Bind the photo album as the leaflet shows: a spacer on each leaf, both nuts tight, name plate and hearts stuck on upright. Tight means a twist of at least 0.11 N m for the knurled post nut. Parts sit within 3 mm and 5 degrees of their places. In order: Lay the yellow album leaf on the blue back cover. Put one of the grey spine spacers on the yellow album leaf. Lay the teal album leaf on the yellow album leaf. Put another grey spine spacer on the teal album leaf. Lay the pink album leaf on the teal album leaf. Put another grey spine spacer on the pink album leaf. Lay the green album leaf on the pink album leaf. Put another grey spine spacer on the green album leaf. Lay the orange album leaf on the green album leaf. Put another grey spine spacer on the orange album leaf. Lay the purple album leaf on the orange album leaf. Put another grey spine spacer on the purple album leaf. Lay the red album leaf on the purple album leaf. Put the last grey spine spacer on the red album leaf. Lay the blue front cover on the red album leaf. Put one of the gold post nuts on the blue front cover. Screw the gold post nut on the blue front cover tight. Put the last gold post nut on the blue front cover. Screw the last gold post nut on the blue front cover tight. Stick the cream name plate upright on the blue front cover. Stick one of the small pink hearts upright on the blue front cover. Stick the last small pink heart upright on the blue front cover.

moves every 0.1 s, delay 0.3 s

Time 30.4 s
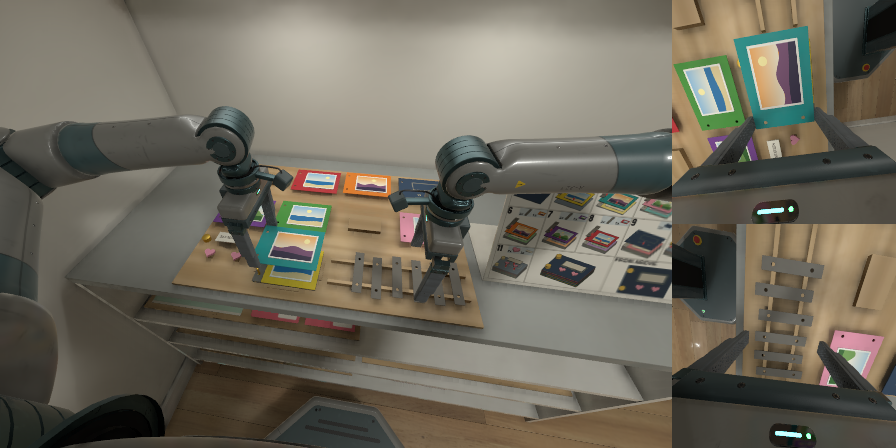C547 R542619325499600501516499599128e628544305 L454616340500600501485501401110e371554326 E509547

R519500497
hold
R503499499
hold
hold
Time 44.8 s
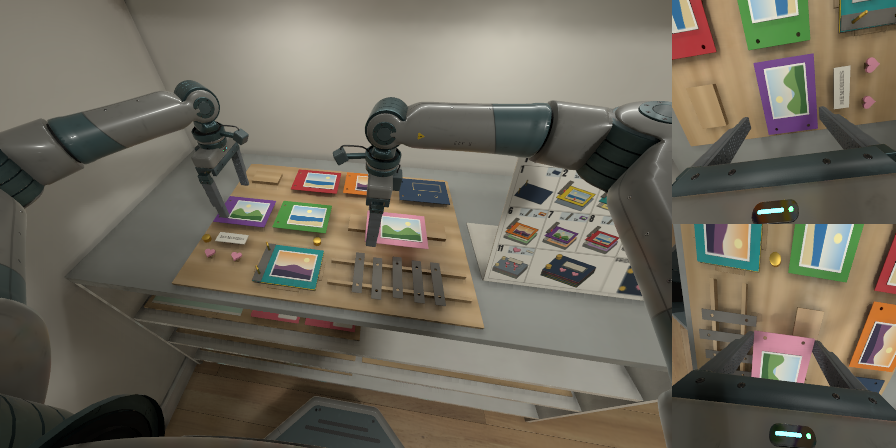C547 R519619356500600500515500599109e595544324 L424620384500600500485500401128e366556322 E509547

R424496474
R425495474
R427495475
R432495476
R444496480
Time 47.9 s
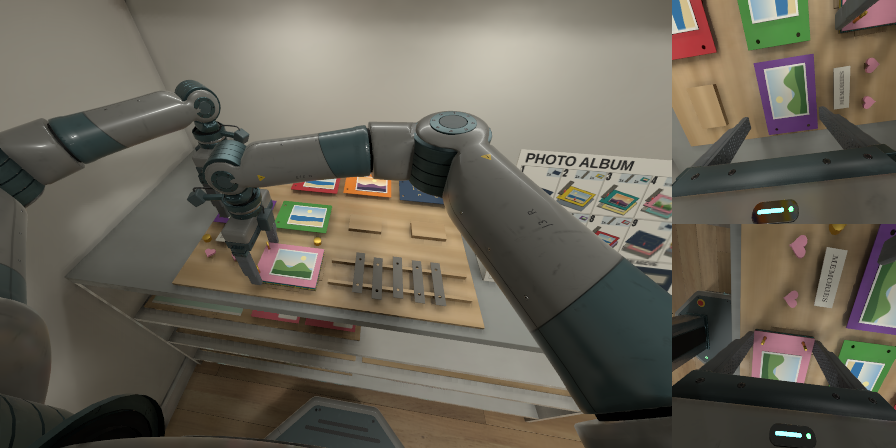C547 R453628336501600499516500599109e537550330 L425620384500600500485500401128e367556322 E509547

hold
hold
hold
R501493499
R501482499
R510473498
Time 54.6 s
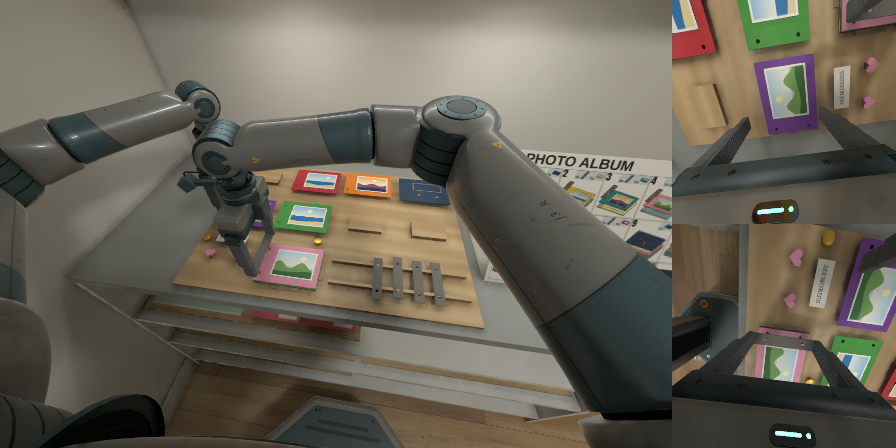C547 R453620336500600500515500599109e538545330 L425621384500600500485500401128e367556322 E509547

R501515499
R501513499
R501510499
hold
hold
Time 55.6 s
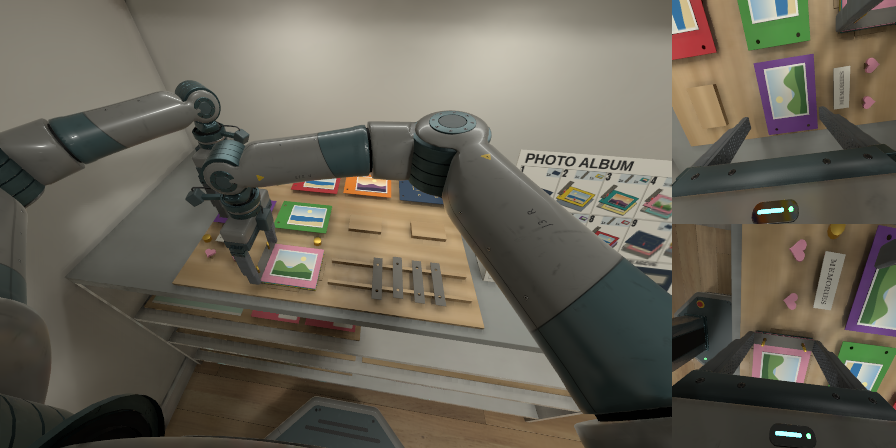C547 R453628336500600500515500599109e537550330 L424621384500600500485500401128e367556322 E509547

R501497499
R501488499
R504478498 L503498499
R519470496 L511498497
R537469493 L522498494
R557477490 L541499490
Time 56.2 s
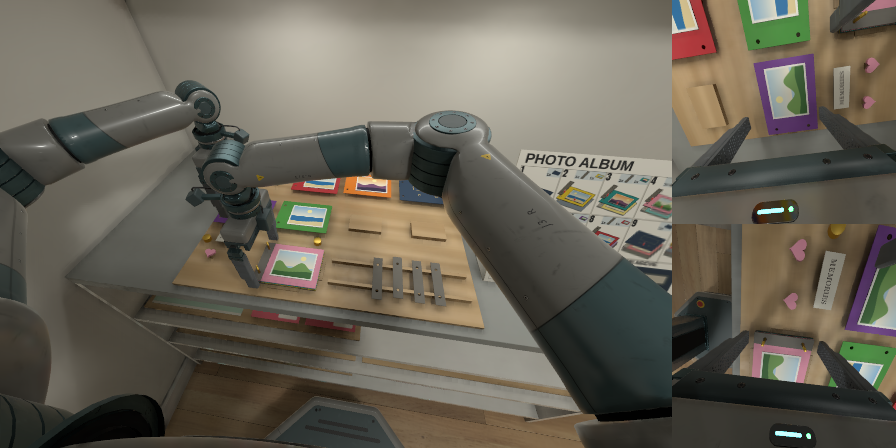C547 R453628336500600500515500599128e537550330 L424621384500600500485500401128e367556322 E509547

R570487489 L558499486
R577495488 L568499484
R580500487 L570499483e539500528
R581502486e579497491 L560499485
R581503486 L546499487
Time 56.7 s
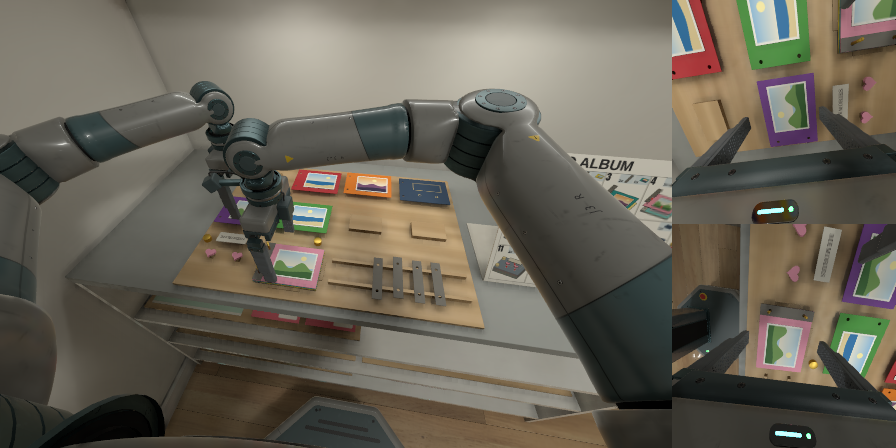C547 R468618334500600501515499599128e553543331 L435620382500600500486500401128e372556326 E509547

R581502486 L528498492
R581502486499499499500 L515498495
R581503486
R581503486
R581503486e576504461 L501499499
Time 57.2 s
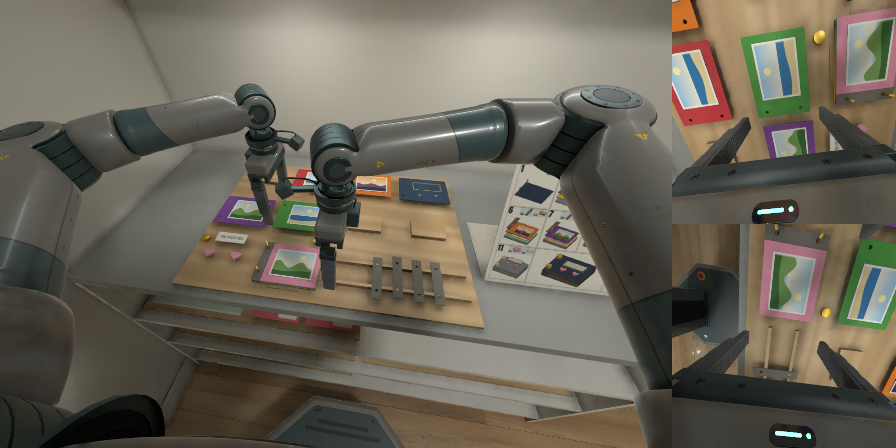C547 R496618330500600501515499599128e583541328 L456620377500600500485500401128e383556334 E509547

R581503486e575503455
R578503486e571502451
R572503487
R559502489
R544501491
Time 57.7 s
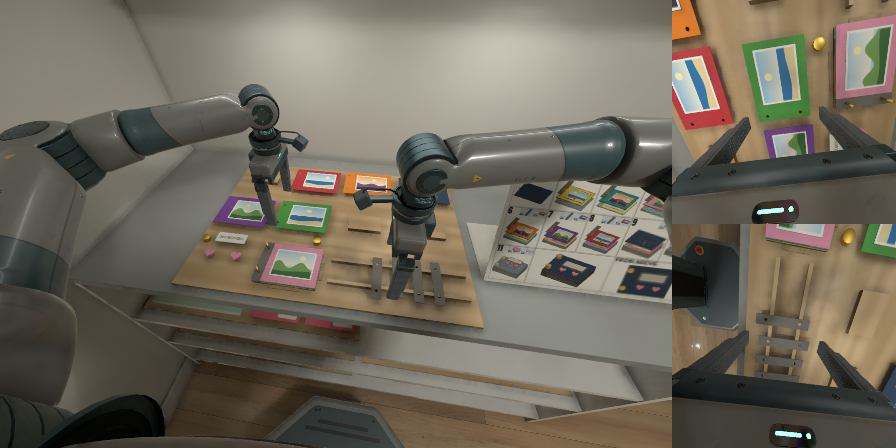C547 R531619325500600501514499599128e615543314 L458620377500600500485500401128e384556335 E509547

R526501494 L500499499
R513500497
hold
hold
hold
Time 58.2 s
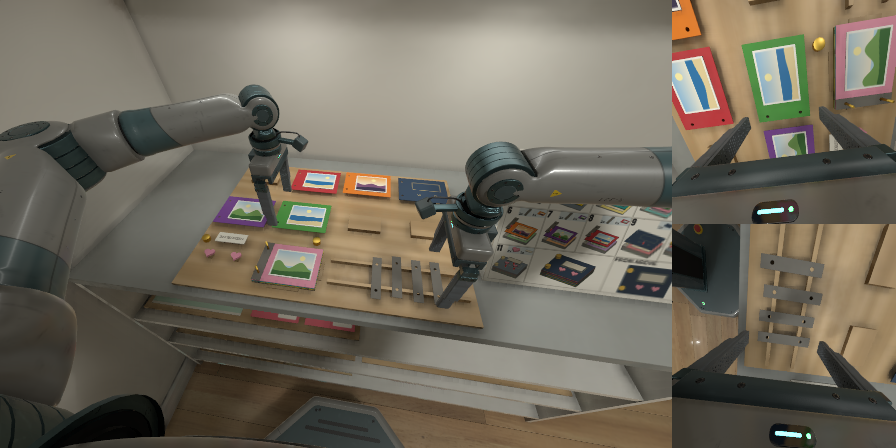C547 R553620321500600500514500599128e634544298 L458620377500600500485500401128e383556335 E509547

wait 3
R499499499 L499499499
hold
hold
L500508499
L501516499
L501521499
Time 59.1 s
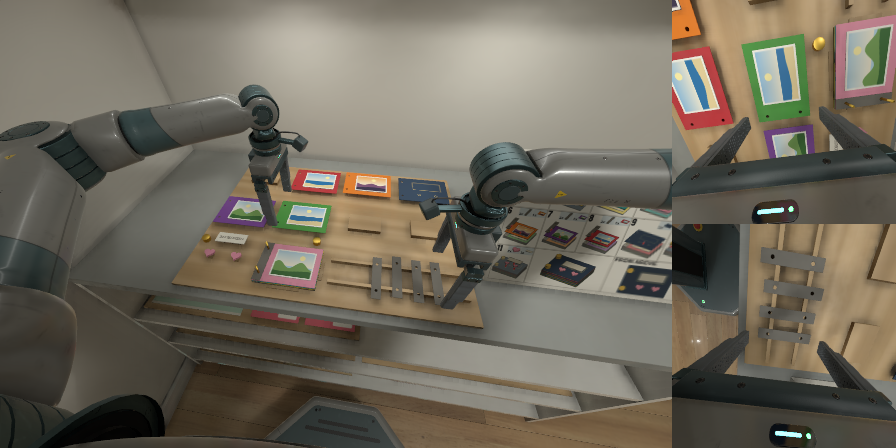C547 R554620321500600500515500599128e635544297 L458620377500600500485500401128e383556335 E509547

L501520499
L500514499
L500508499
hold
hold
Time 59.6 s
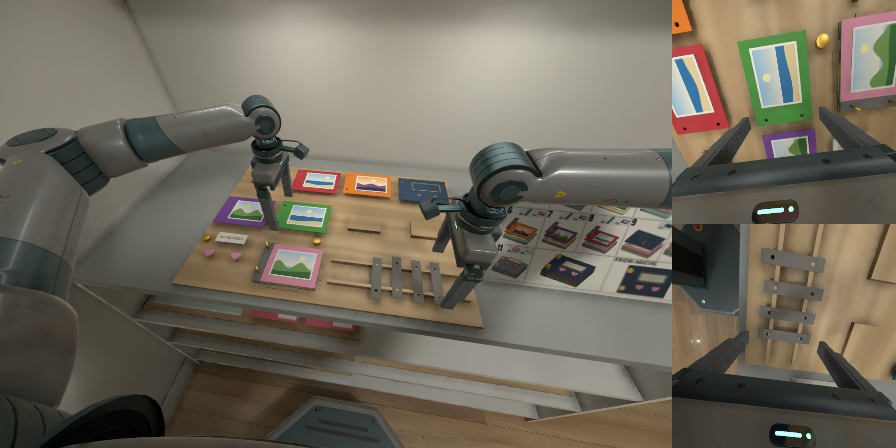C547 R554620321500600500514500599128e635544297 L458626377500600500485500401128e384559335 E509547

hold
L500499499500500500475
hold
hold
hold
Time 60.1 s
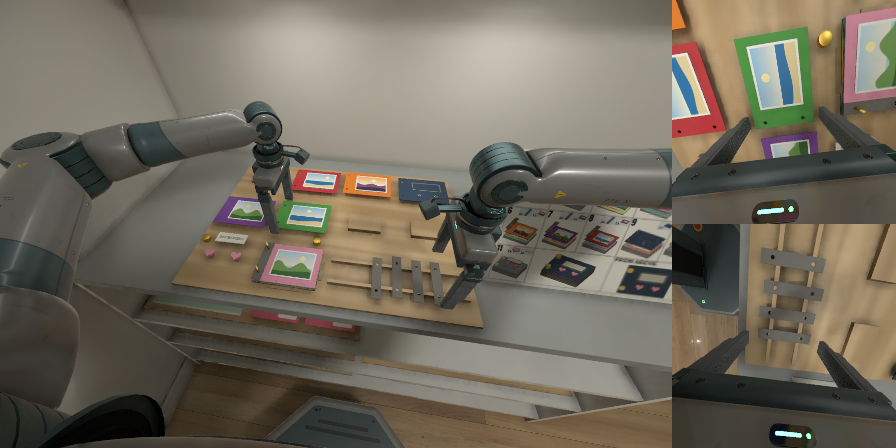C547 R554620321500600500514500599128e635544297 L458628377500600500485500401128e384560335 E509547

L500499499500500500491
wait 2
L500488499
L500478496
L499468482
L498466463
L497473443
L496483428500501500500e477492485
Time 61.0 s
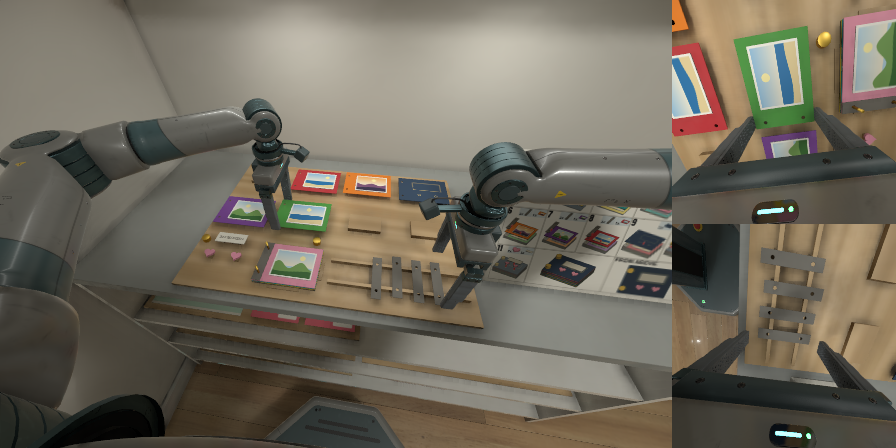C547 R554620321500600500514500599128e635544297 L458626377500600500485500401110e384559335 E509547

L496491422e478494485
L496495424
L497497435
L498498450
L499499469
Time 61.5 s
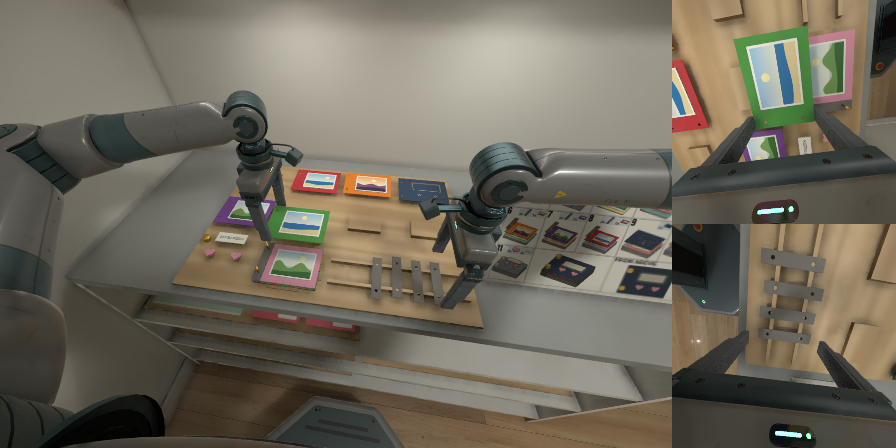C547 R554620321500600500514500599128e635544297 L457616356500600502485502401110e376555330 E509547

hold
hold
L500499497
hold
hold
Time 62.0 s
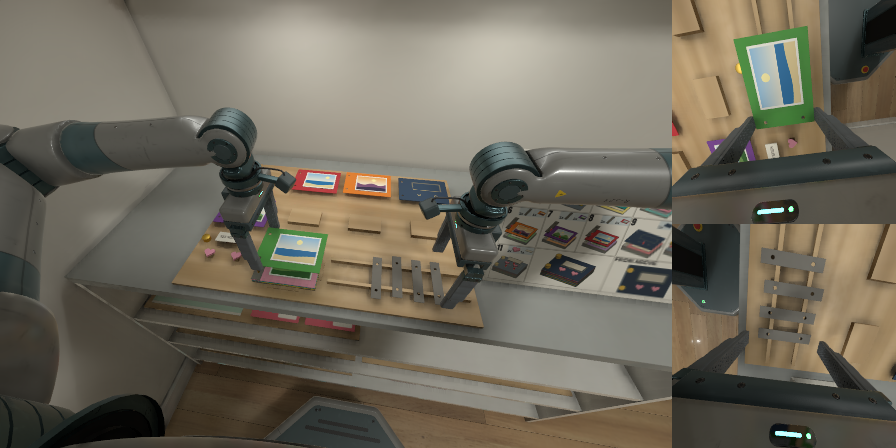C547 R554620321500600500514500599128e635544297 L456615338500600501484501401110e372554327 E509547

R500508499 L495503498
R499516500 L490507496500501499500
R499522500 L489510496
R499520500 L492510497
R500515499 L496510498
R500508499500500501475 L499510499
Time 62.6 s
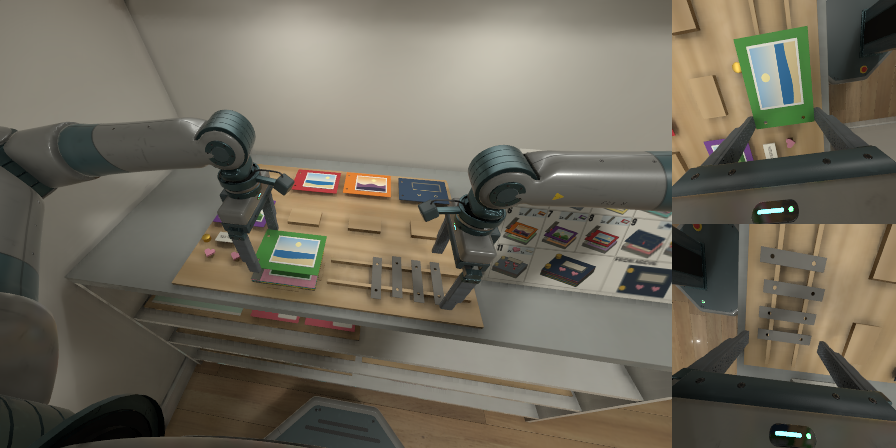C547 R554622321500600500514500599128e635546298 L455616337500600500484500401110e371554326 E509547

L500512499
R500501499 L500513499
L500513499
L500513499
R500501499500500500491 L500511499
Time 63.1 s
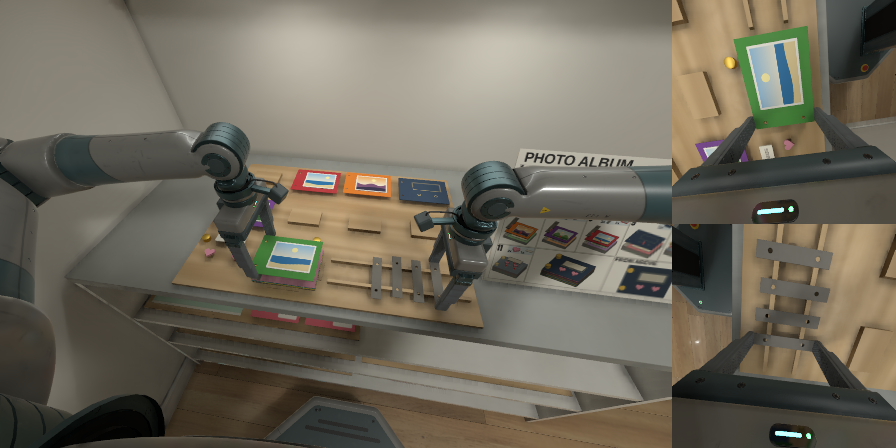C547 R554628322500600500514500599109e635550298 L453621337501600500484500401110e368557324 E509547

L500509499
hold
hold
hold
hold
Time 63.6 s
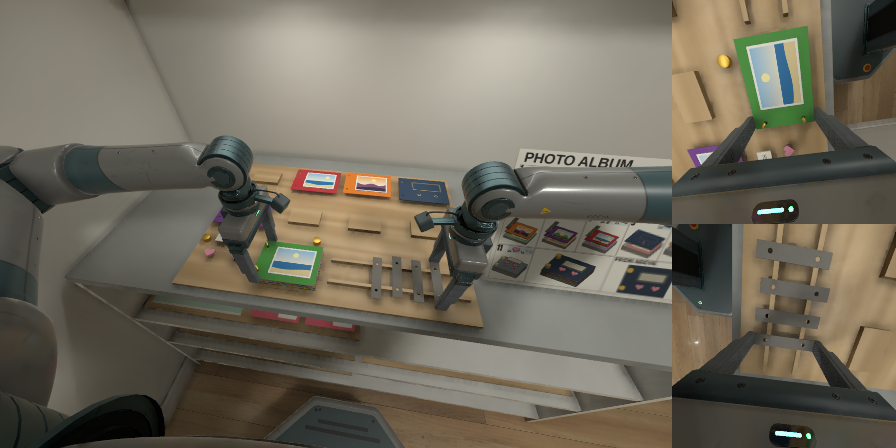C547 R554628322500600500515500599109e635550298 L453626337501600500484500401110e368560324 E509547

L500500500500500500519
hold
hold
L501499499
R500499499 L501497499
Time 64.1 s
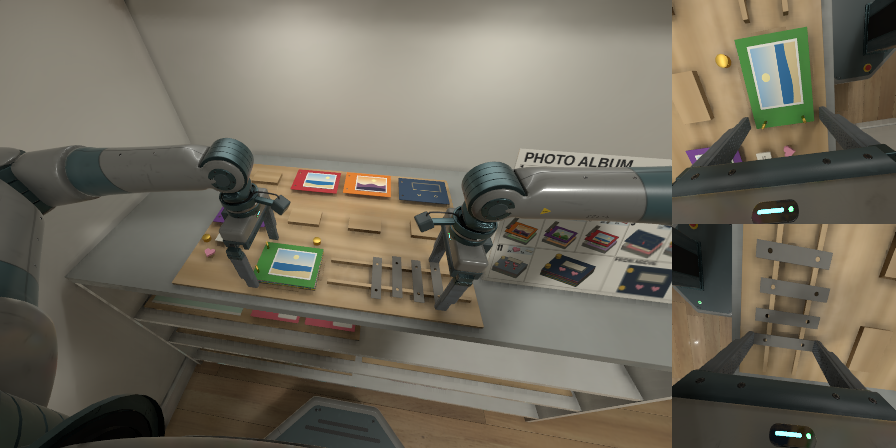C547 R554628322500600500515500599109e635550298 L453627337501600500484500401128e368561324 E509547

R499490499 L500488499
R494480500e494486505 L499478503
R476473503e479480519 L493472516
R454474506e461479535 L486471531
R435481510 L478480546500499500500
R422488511 L473488557
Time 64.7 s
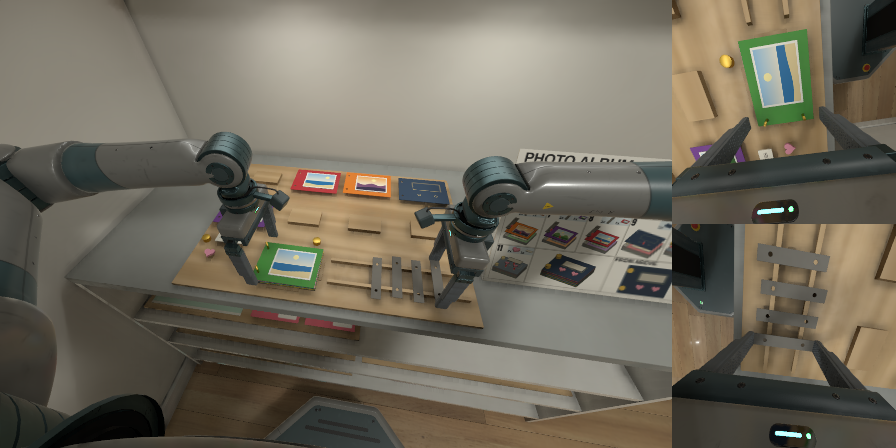C547 R553625322500600500515500599109e635549298 L453623337501600500484500401128e368560324 E509547

R417493512 L471495563e499496499
R415496511 L470498565e503497502
R414496511 L470499565e506498505
R414496511 L471501565501499501500e508500507
R414497511 L472505561
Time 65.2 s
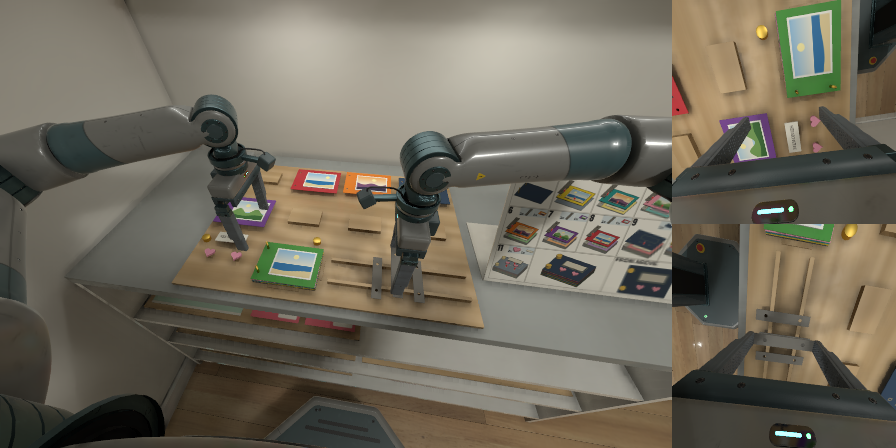C547 R530619325501600499515500599109e613542315 L445617355501600499484499401128e366555322 E509547

R414497512 L475508556
R415496512 L480508545
R415496512 L485506534
R417495511 L492503520
R421495511
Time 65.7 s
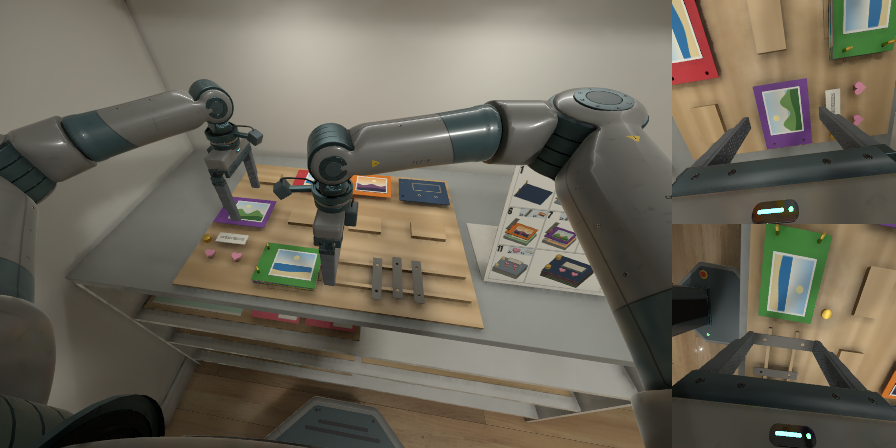C547 R492618331501600499515501599109e579542329 L433619382501600498485499401128e369556324 E509547

R435495509
R451496507
R472497504
R487498502 L501499499
hold
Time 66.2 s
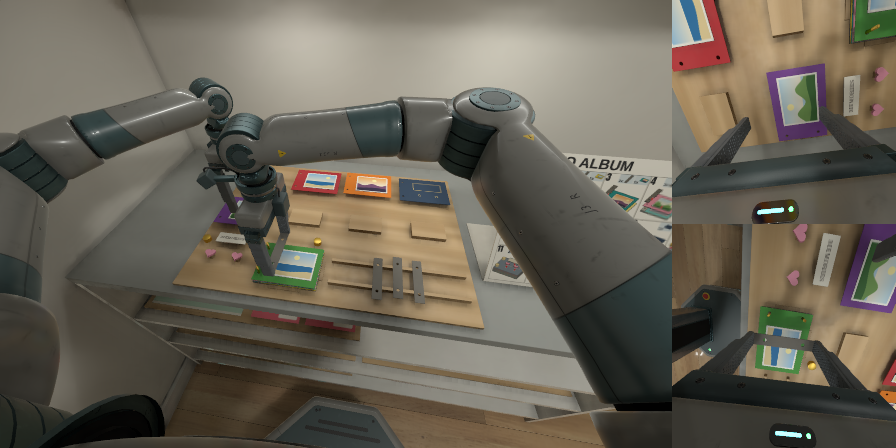C547 R461617335501600499515501599109e547543331 L430621389501600499485500401128e372557326 E509547

hold
hold
R495503499500501500500
R490506499
R490509499
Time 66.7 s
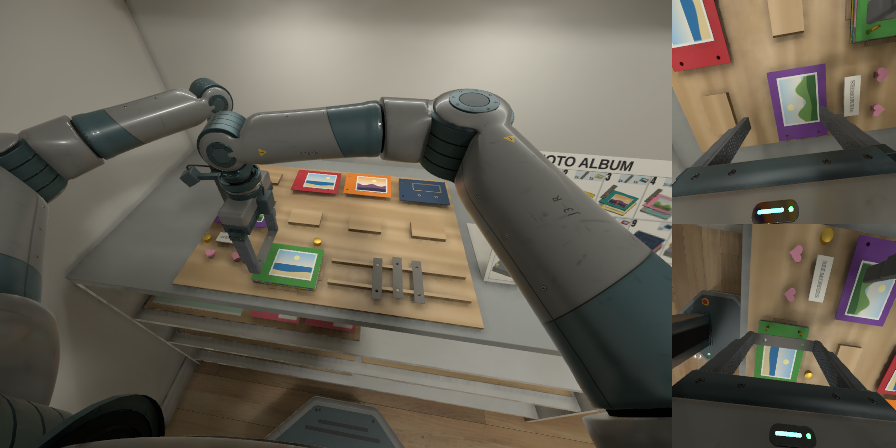C547 R455616336500600500514500599109e540543330 L430621389500600500485500401128e372557326 E509547

R493509500
R497510499
R500511499
R501515499
R501519499
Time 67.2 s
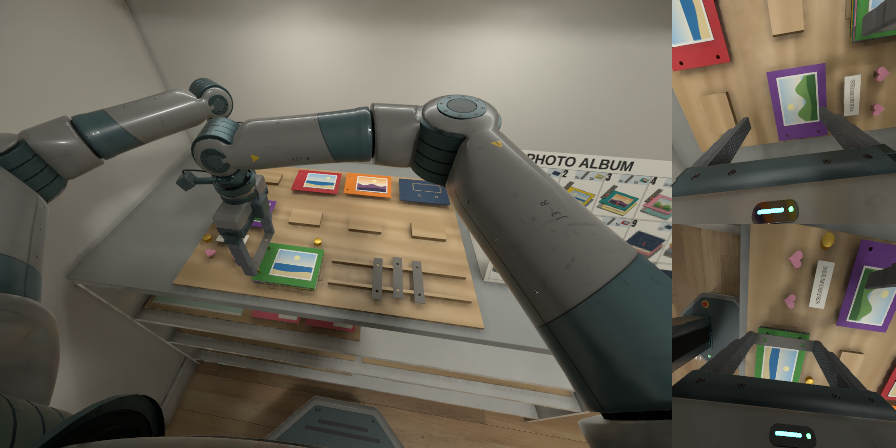C547 R452619336500600500515500599109e537545330 L430621389501600500485500401128e372557326 E509547

R500518499
R500513499
hold
hold
hold
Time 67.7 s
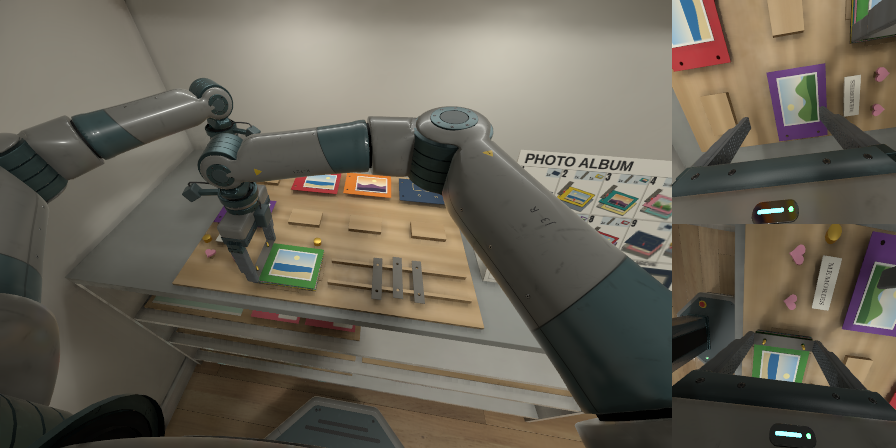C547 R452626336500600499515500599109e537549330 L430621389500600500485500401128e372557326 E509547

R501500499
hold
hold
hold
hold
hold
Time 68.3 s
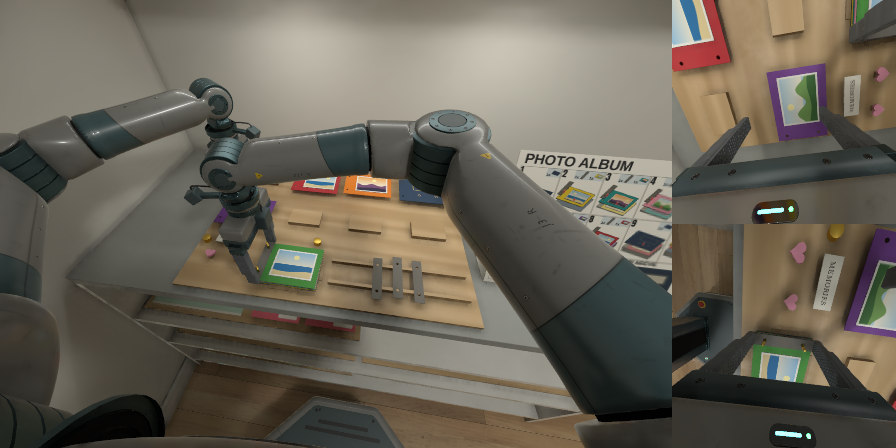C547 R452627336500600500515500599109e537550330 L430621389500600500485500401128e372557326 E509547

hold
hold
R501500499501500500519
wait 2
R501499499500500500500
R502493499 L506499500
R502483498 L514499503
R513474497 L528499508
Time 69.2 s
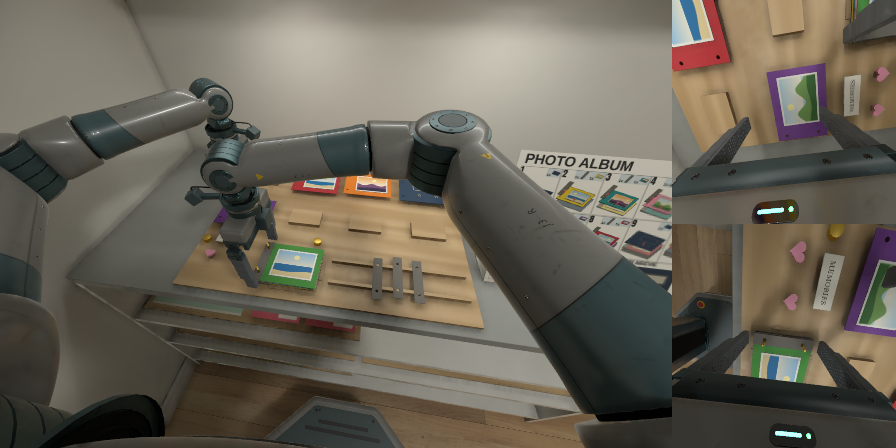C547 R452627336500600500515500599128e537550330 L430621389500600500485500401128e372557326 E509547

R531471494 L543498513
R552476491 L557498517e546498530
R568485489e565487504 L568498520
R577493488 L573498521
R580498487 L575498522
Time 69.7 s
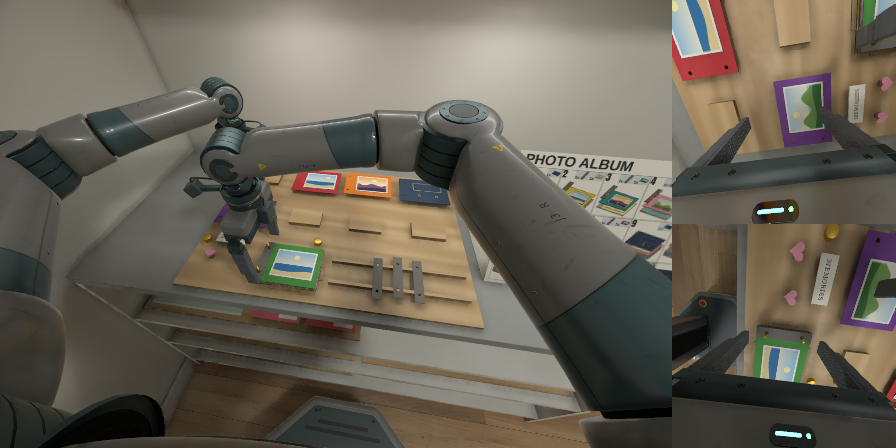C547 R456621336500600500515500599128e541546330 L437621391501600500485500401128e378557330 E509547

R581502486 L575499522
R581503486 L575499522
R582503485 L576499522
R582503485 L576499522
R582504485 L574499522
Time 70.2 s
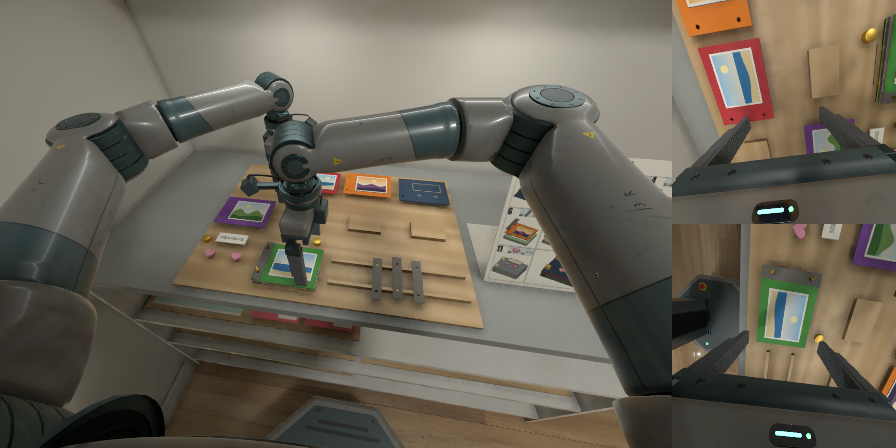C547 R484618332499600501515499599128e569542330 L464621400500600499485499401128e401556343 E509547

R582504486e578503467 L571498521
R580504486e576501462 L562498518
R577503486 L549498514
R567502488 L532498509
R552501490
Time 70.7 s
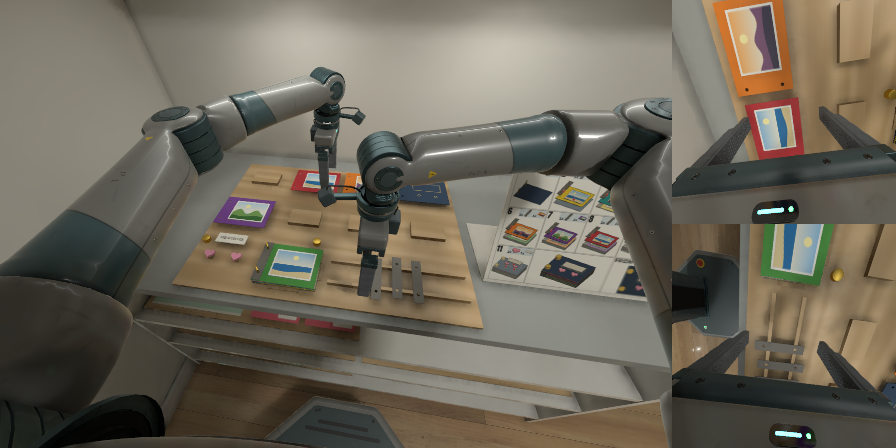C547 R516619327499600501515499599128e601543322 L494621409500600499485499401128e434556349 E509547

R535501493 L506499501
hold
hold
R502500499500499499500
L499499499
